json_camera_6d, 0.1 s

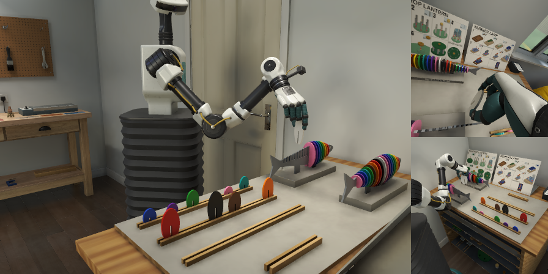R 323 -43 1101, 22 94 24, 24 19 -95, 31, tips 15 15 124, 15 78 126, 6 45 63, -10 42 56, -22 42 51. Base. Camera 439, -1 -98 -22
{"arm": {"position": [0.323, -0.043, 1.101], "rotation": [0.946, -0.268, 0.181, 0.237, 0.192, -0.953], "gripper": 0.031, "thumb": [0.015, 0.015, 0.124], "index": [0.015, 0.078, 0.126], "middle": [0.006, 0.045, 0.063], "ring": [-0.010, 0.042, 0.056], "little": [-0.022, 0.042, 0.051]}, "base": [0.000, 0.000, 0.000]}

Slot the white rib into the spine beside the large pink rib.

{"arm": {"position": [0.356, -0.071, 1.153], "rotation": [0.872, -0.318, 0.373, 0.441, 0.178, -0.880], "gripper": 0.016, "thumb": [0.016, 0.028, 0.123], "index": [0.016, 0.066, 0.124], "middle": [0.006, 0.045, 0.063], "ring": [-0.011, 0.042, 0.057], "little": [-0.021, 0.041, 0.051]}, "base": [0.000, 0.000, 0.000]}
